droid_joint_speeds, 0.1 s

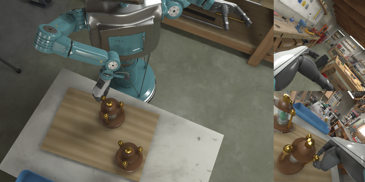R joints 142 24 -122 120 92 -88 136, 461 -166 168, 0 1 -100, 63 -78 0, 9, tips 13 28 124, 16 61 125, 7 44 67. L joints 38 132 20 134 -102 94 3, 382 423 499, 96 22 -15, 25 -94 23, 96, tips 15 12 123, 21 -106 124, 4 -106 125. Torso joints 250. Camera 1025 -99 1437, -41 7 -91, 16 99 0

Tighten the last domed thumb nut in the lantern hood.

[-0.20, -0.49, -0.15, -1.00, 1.08, -0.53, 1.21, 1.00, 0.000, 0.000, 0.000, 0.000, 0.000, 0.000, 0.001, 0.001, -0.018, -0.01, 0.00, 0.00, 0.01, 0.00, 0.00, 0.01, 0.00, 0.000, 0.000, 0.000, 0.000, 0.000, 0.000, 0.000, 0.000, 0.000, 0.003]
